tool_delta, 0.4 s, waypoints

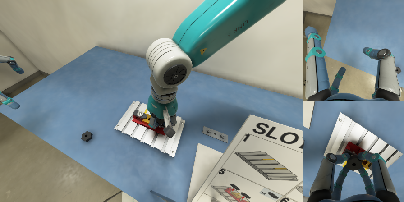R 31 332 179, 1 100 0, -77 0 64, 28, tips 0 -20 123, 21 0 123, 0 21 123, -20 0 123. L -406 197 237, -16 87 47, 83 -14 54, 61, tips 0 37 123, 92 0 112, 0 -37 123, -96 0 109. Base. Head -6 52. Camera 411, 0 79 61, 100 0 0

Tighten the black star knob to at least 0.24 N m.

R500500500500500598486t500510496i485500493m500484492r516500492 L500500500500500500501t500500500i503500497m500499500r500500500 B500500500
